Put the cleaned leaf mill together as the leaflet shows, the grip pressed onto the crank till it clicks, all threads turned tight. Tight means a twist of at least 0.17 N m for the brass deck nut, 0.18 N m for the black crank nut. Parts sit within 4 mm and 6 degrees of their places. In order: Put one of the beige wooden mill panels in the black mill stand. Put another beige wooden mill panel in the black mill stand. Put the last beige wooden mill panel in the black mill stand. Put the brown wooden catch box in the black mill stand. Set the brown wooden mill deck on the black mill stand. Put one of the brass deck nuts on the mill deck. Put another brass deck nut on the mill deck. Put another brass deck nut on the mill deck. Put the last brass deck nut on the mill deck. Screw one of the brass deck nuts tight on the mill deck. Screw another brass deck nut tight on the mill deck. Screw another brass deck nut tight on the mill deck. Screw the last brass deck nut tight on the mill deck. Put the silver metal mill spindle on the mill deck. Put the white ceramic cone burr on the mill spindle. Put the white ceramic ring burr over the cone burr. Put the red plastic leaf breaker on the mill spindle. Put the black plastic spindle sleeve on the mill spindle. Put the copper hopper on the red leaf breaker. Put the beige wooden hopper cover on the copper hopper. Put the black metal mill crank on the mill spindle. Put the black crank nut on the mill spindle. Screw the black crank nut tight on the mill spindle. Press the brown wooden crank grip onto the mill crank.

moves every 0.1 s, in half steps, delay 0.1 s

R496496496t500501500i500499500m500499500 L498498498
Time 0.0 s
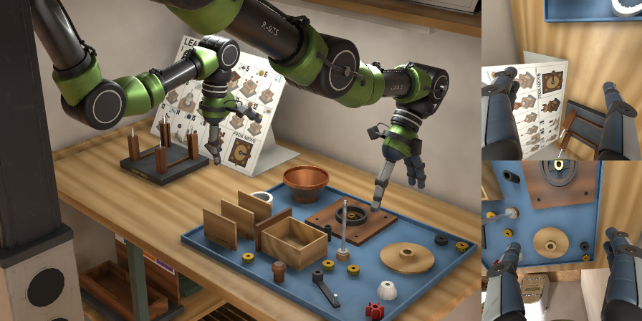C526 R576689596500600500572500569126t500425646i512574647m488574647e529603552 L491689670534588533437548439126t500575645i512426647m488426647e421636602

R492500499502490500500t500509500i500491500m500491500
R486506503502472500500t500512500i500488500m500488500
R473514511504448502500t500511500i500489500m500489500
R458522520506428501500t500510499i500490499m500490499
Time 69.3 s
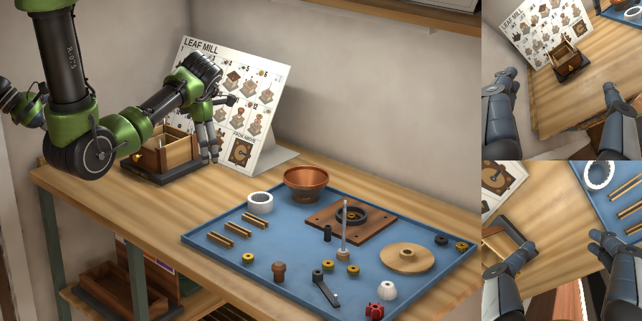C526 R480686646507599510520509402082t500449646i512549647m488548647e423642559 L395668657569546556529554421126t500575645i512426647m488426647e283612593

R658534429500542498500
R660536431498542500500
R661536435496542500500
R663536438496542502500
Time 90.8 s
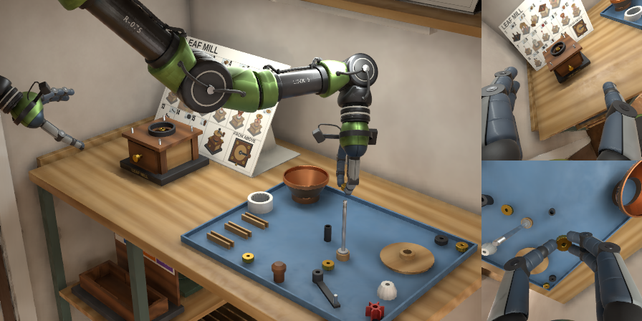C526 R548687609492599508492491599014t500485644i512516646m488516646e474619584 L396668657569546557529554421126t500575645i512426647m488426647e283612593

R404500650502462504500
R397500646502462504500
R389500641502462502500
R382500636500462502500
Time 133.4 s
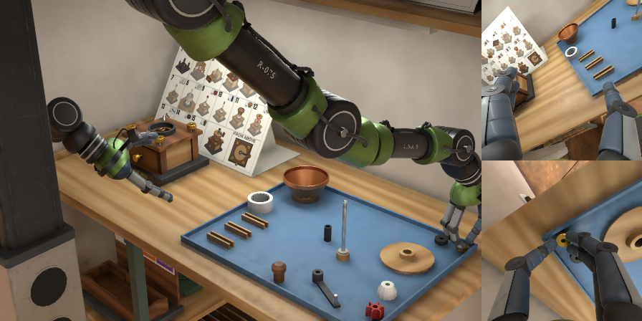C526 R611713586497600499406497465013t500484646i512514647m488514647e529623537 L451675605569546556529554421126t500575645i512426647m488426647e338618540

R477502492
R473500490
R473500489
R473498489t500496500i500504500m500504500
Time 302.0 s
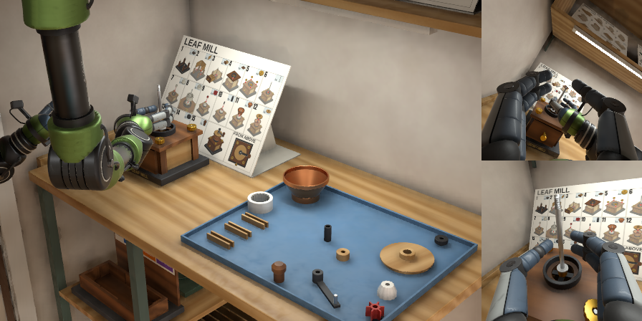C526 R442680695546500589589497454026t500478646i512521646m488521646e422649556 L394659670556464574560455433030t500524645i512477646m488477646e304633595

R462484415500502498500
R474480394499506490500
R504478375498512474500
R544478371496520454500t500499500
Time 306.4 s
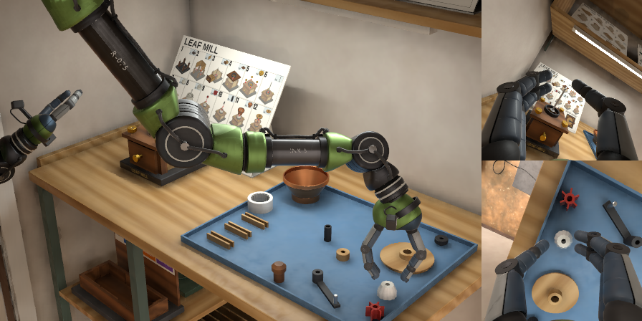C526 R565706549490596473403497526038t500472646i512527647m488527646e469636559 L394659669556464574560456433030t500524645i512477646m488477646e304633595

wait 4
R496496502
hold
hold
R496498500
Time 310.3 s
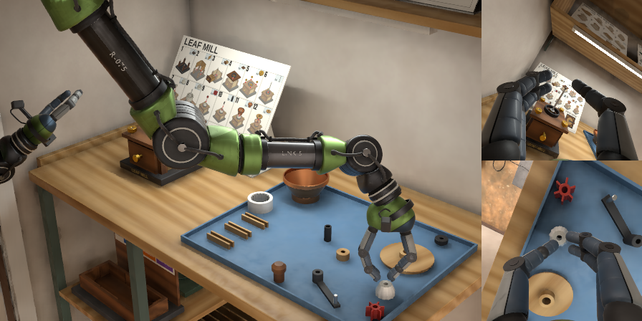C526 R561707556492596472402497520011t500487643i512514644m488516645e462640561 L395659669556464574560456433030t500524645i512477646m488477646e304633595

R397448638500468500500t500499503i500500503m500499502
R403454626500470502500t500499503m500499502
R432468585t500500502i500498501m500498501
Rt500504500i500495500m500496500
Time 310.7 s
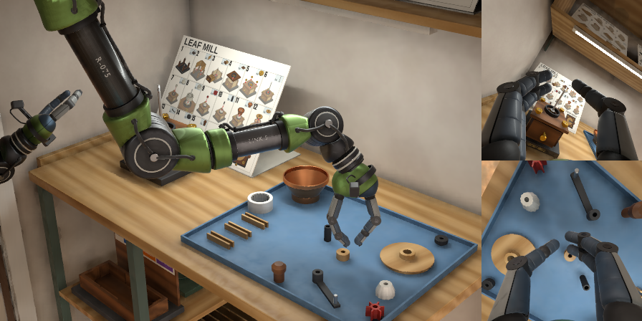C526 R547700576497595470400498504010t500487645i512514647m488514646e449645564 L394659670556464574560455433030t500524645i512477646m488477646e304633595

R485494515t500505500i500494500m500495500
Rt500505500i500495500m500496500
R498500502t500504500i500495500m500495500
Rt500503500i500496500m500495500
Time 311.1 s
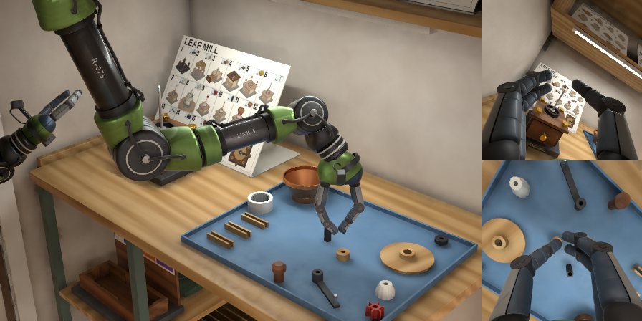C526 R544699579497595470400497501000t500493645i512508647m488510646e448645564 L394659669556464574560456433030t500524645i512477646m488477646e304633595

R498498500m500495500
R498486496t500503499i500498499m500499499
R501468492500502500500t500506498i500495498m500497499
R517472472498508500500t500502498i500499498m500501499
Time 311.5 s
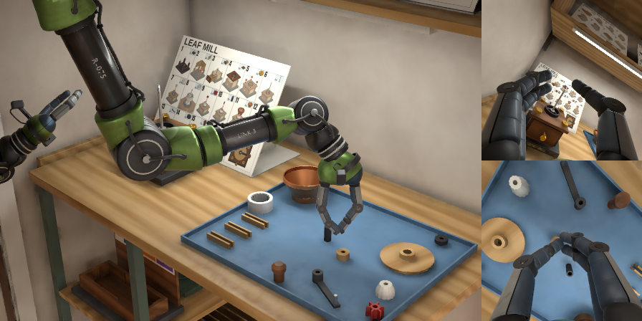C526 R544698579497596471400497501000t500495645i512505647m488506646e448645564 L394659670556464574560455433030t500524645i512477646m488477646e304633595

R541494444496514502500t500490500i500510500m500510500
R566518411496522504500t500480500i500517500m500518500
R584530388499528506500t500476501i500522501m500521501
R591528375501532506500
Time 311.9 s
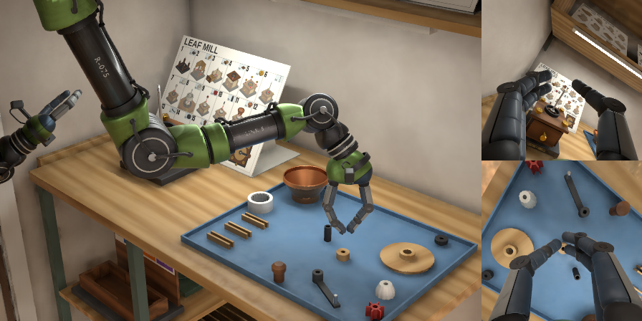C526 R550697571493595470401495509016t500483645i512515646m488517646e456642564 L394659670556464574560455433030t500524645i512477646m488477646e304633595

R586522373504530504500
R564526395504524502500t500497500m500503500
R538536432504516500500
R515536464
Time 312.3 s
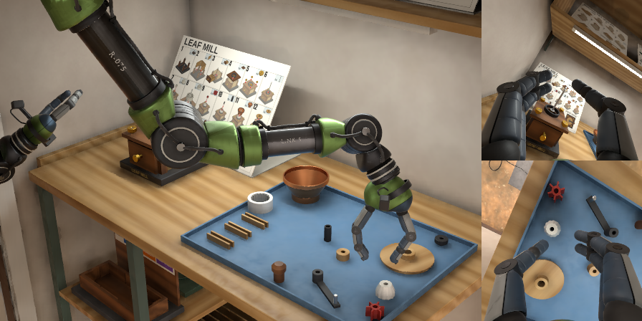C526 R563702553485595473403492524041t500470646i512528647m488528647e470636560 L395659669556464574560456433030t500524645i512477646m488477646e304633595

R503524488500504498500
hold
hold
hold
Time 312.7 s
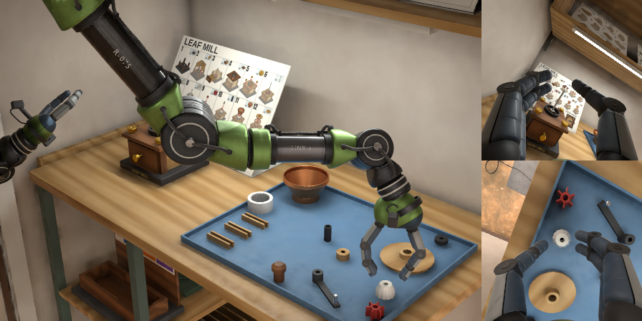C526 R564706550485595474404492527041t500470646i512528647m488528647e472635560 L394659669556464574560456433030t500524645i512477646m488477646e304633595

hold
R498506498
R498512498
R498516498
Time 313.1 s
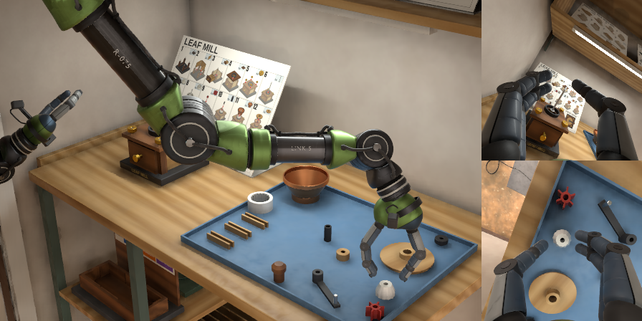C526 R564707550485595474404492527041t500470646i512528647m488528647e472635560 L395659669556464574560456433030t500524645i512477646m488477646e304633595

R498516498
R498528500
R496542500
R496542500
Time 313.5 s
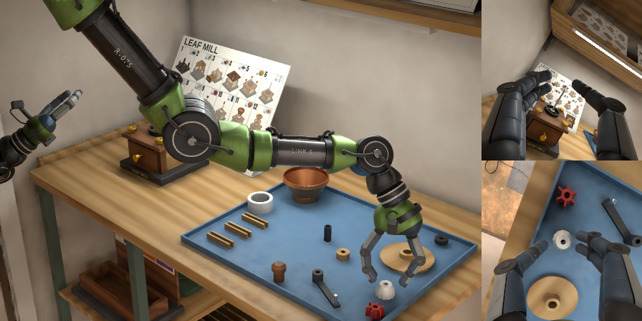C526 R565711550485595474404492527041t500470646i512528647m488528647e473634560 L394659669556464574560456433030t500524645i512477646m488477646e304633595

R496534500t500504500i500495500m500495500
R498520500t500505500i500494500
Rt500505500i500494500m500495500
Rt500505500i500494500m500495500
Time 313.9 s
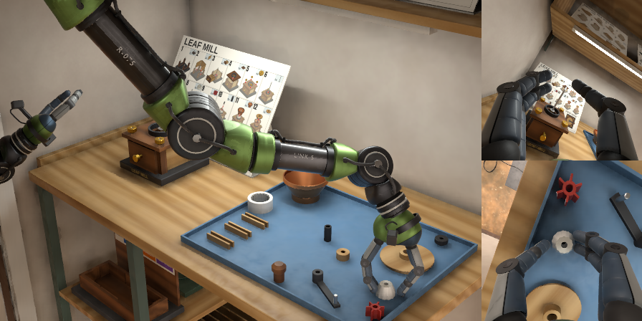C526 R565715550486595473404493527032t500474645i512523647m488524647e475632560 L394659669556464574560456433030t500524645i512477646m488477646e304632595

Rt500505500i500494500m500495500
Rt500505500i500494500m500495500
Rt500499500i500499500m500494500
Rt500503499i500497498m500498499
Rt500506498i500494498m500496498
Rt500510497i500492497m500494498
Rt500510497
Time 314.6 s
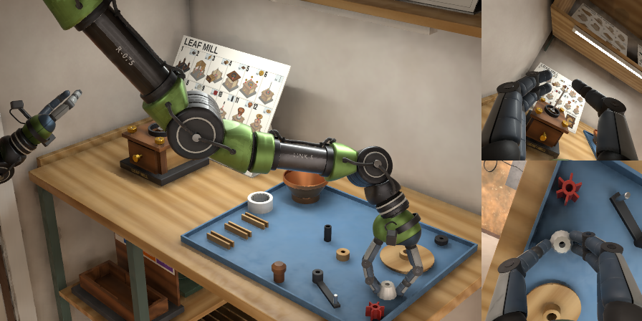C526 R565715550486595474404493527027t500477645i512520647m488521646e475633560 L394659669556463574560456433030t500524645i512477646m488477646e304633595

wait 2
R496500498
R496496498
R496492498
R496486498
R496482500t500506499i500494499m500495499
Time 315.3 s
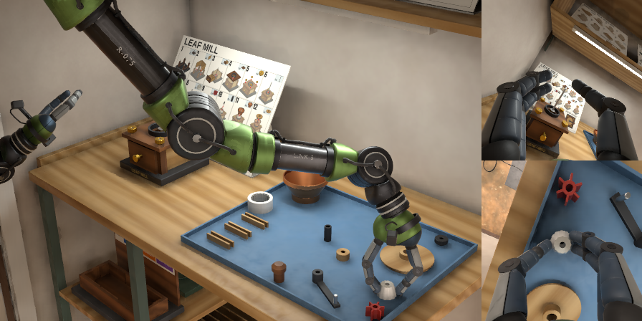C526 R565715550485595474404492527026t500477645i512519647m488521647e474633560 L395659669556464574560456433030t500524645i512477646m488477646e304633595

R496480500t500505499
R498482500i500495499
R498486500t500504499m500496499
R498490500i500497499m500496499
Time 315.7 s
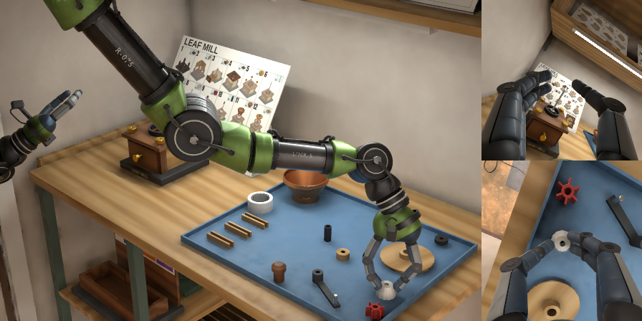C526 R564712550485595474404493527019t500481644i512515646m488518646e473634560 L394659669556464574560456433030t500524645i512477646m488477646e304633595

Ri500497499
Rt500501500i500498500m500498500
Rm500499500
hold
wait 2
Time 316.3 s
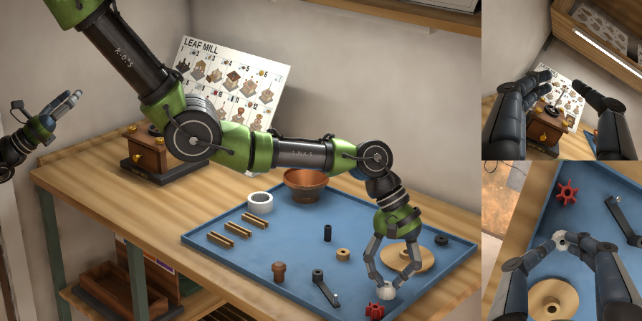C526 R565712550485595474404492527018t500481644i512514646m488517646e473634560 L395659669556464574560456433030t500524645i512477646m488477646e304633595

Rt500500499m500499500
Rt500498500i500502500m500502500
Rt500497500i500503500m500503500
Rt500496500i500505500m500505500
Rt500491501i500512500m500509500
Ri500512500m500509500
Rt500494501i500510501
Rt500497501m500504501
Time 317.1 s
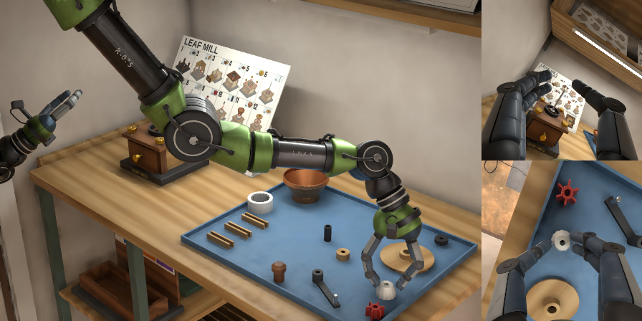C526 R565712550485595474404493527036t500473645i512525646m488526646e473634560 L395659669556464574560456433030t500524645i512477646m488477646e304633595

Rt500498501
hold
Rt500499500i500501500
R498496500
hold
R498498498500502500500
R500502498500504500500
R500508498500506500500
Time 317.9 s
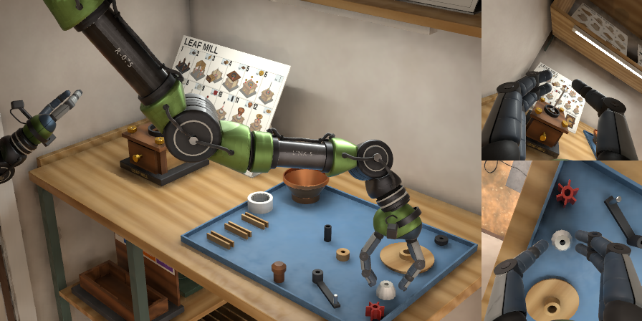C526 R565712550485595474404492527041t500470646i512528647m488529647e473633560 L394659669556464574560456433030t500524645i512477646m488477646e304633595

R500514498
R498516500
R498516500
R496512500t500505500i500495500m500494500
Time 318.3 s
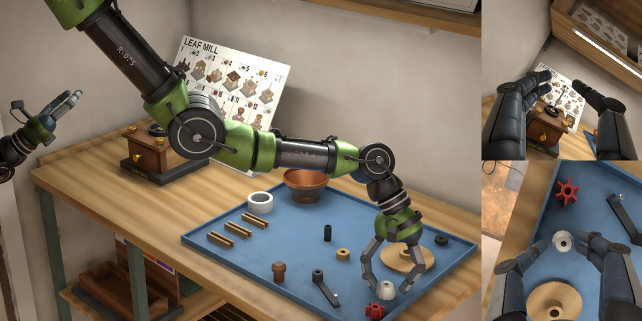C526 R565714549484595474405492529041t500470646i512528647m488528647e475632560 L395659669556464574560456433030t500524645i512477646m488477646e304633595

hold
Rt500505500i500495500m500494500
Rt500505500i500495500m500494500
Rt500505500i500495500m500494500
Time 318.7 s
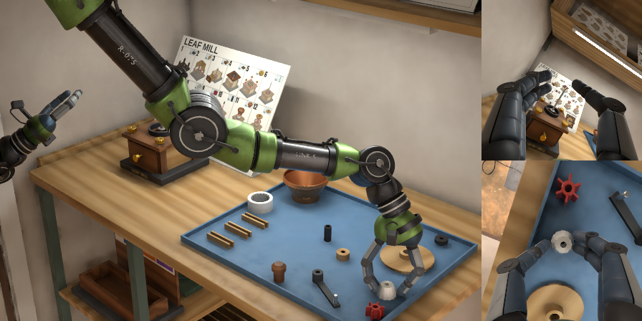C526 R565715550485595474405493529031t500475645i512523647m488523647e476632560 L394659669556464574560456433030t500524645i512477646m488477646e304633595

Rt500501500i500495500m500499500
R498502498t500501500i500499500m500498499
Rt500508497i500495498m500493497
Rt500515495i500490497m500488496
Rt500519493i500486495m500484495
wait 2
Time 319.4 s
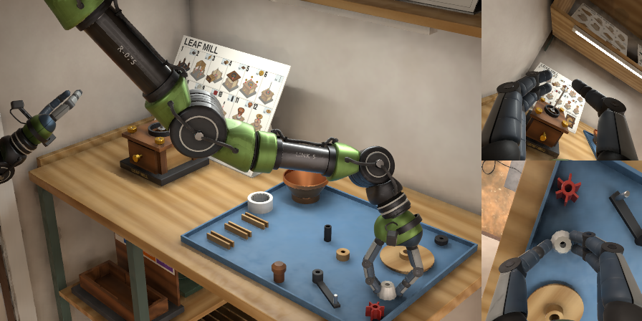C526 R565715549484595474405492529025t500478645i512520646m488521646e476632560 L394659669556464574560456433030t500524645i512477646m488477646e304633595

R496498500
R496496500
R496494500
R498492498
R498490498
R498488498
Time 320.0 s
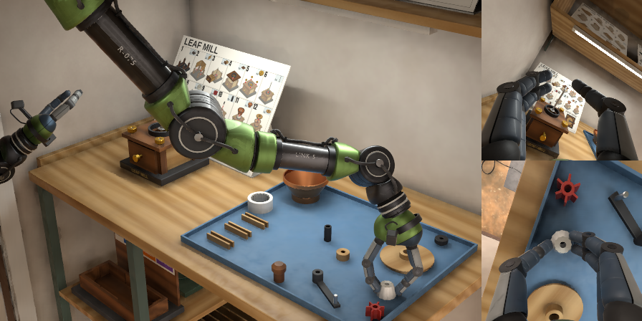C526 R565715549484595474405492529023t500479644i512519646m488520646e475632560 L395659669556464574560456433030t500524645i512477646m488477646e304633595

hold
R498492500
hold
hold
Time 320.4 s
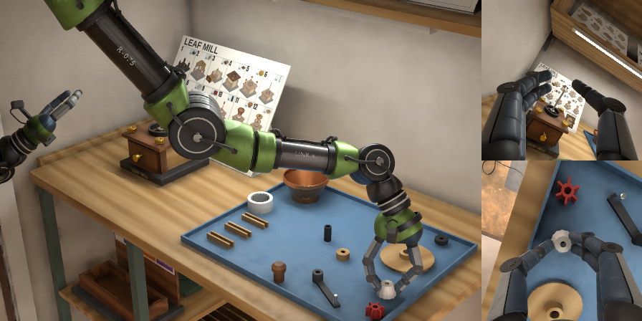C526 R565714549484595474405492529022t500480644i512518646m488520647e475632560 L395659669556464574560456433030t500524645i512477646m488477646e304633595

hold
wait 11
R494476503
R489456509500498500500
R469446537500490500500
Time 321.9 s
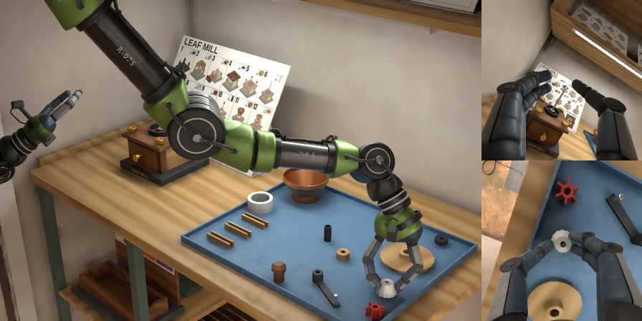C526 R565711550484595474405492529022t500480644i512518646m488520647e474633560 L395659669556464574560456433030t500524645i512477646m488477646e304633595

R444446570500482500500
R417450602500474500500t500514495i500487495m500485495
R401452624500470500500
R390452635500468500500
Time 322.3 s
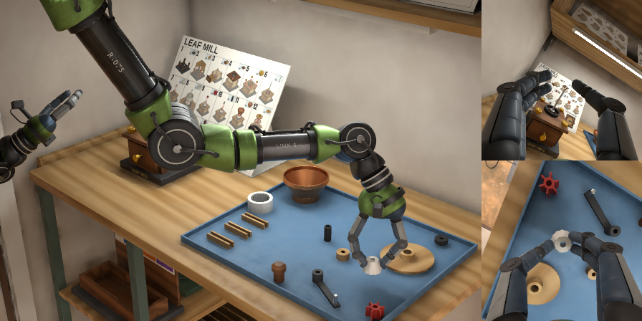C526 R555703563488595472402493518022t500480644i512518646m488520647e460640563 L395659669556464574560456433030t500524645i512477646m488477646e304633595

R385454639502468500500
R383454640502468500500
R383456640502466502500
R383454640500466502500
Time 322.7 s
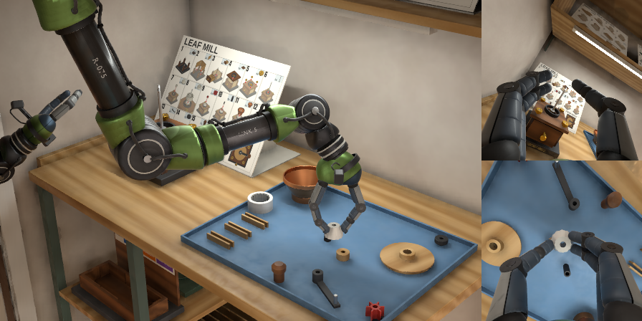C526 R538696584494595471400494500022t500480644i512518646m488520647e445645565 L394659670556463574560455433030t500524645i512477646m488477646e304633595

R383454642500466502500
R383452640500468502500
R383452640502468502500
R383450640502468502500
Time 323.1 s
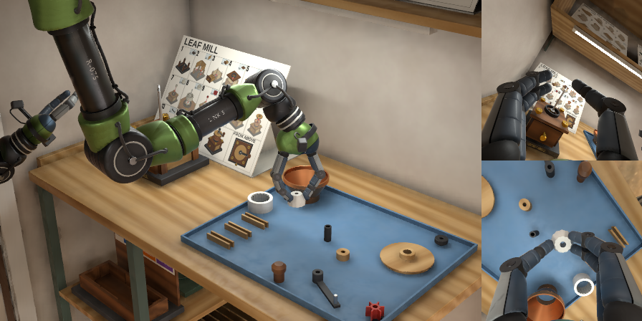C526 R520689606499595470402493482022t500480644i512518646m488520647e437647566 L394659670556463574560455433030t500524645i512477646m488477646e304633595

R383450640502466502500
R382448638502466502500
R382448638502466502500t500512495i500491497m500489496
R382446638502468502500t500507498i500495500m500495499
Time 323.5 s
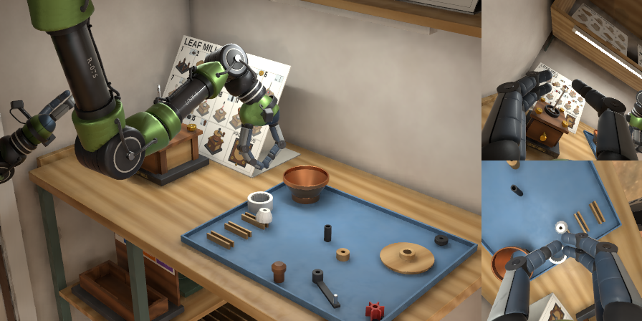C526 R502681627504596471407493465000t500494639i512506642m488506642e434647570 L394659670556463574560455433030t500524645i512477646m488477646e304633595

R384446635502468502500t500491506i500507505m500506505
R413460599502476502500t500492507i500505505m500504505
R447476559t500495505i500502503m500502503
Rt500501502i500498501m500497501
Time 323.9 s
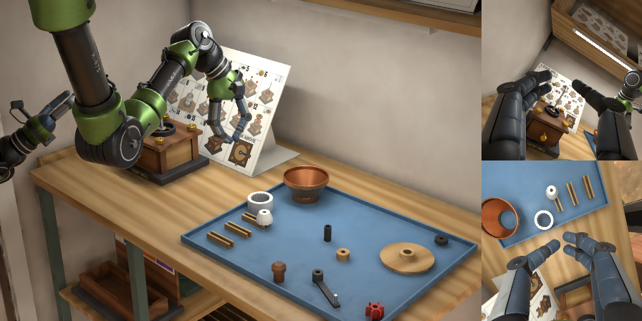C526 R487675645508596472413493452005t500488645i512511646m488509646e433646577 L394660670556464574560455433030t500524645i512477646m488477646e304633595

Rt500504500i500496500m500495500
Rt500505500i500495500
Ri500498500m500499500
R500494498t500507497i500495498m500494498
